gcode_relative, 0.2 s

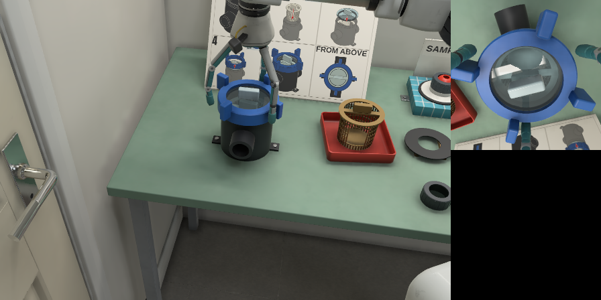R 699 0 929, 0 0 -100, 97 25 0, 146, tips 0 -79 200, 68 40 199, -68 40 200. Camera -50 334 1518, 70 -26 -67, -34 -94 1

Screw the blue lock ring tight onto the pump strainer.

G91 G1 X0.0 Y0.0 Z0.0 A0.0 B0.0 C0.0 S139.7
M100 (thumb) 0.0 5.8 -0.2
M100 (index) -4.3 -3.5 0.0
M100 (middle) 3.3 -2.3 0.0
